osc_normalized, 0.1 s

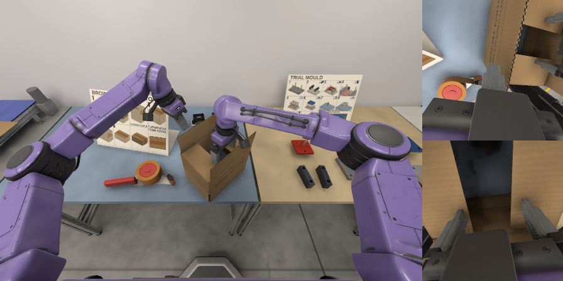R 507 -48 195, 0 0 -100, 75 -66 0, 94. L 572 103 272, 3 -32 -95, -72 -66 20, 0. Base. Head 0 49. Camera 128 0 693, 66 0 -75, 0 -100 0

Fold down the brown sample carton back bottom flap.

[0.000, 0.000, 0.000, 0.000, 0.000, 0.000, -1.00, -0.045, -0.046, 0.006, -0.033, 0.039, -0.002, 1.00, 0.000, 0.000, 0.000, 0.000, 0.000]
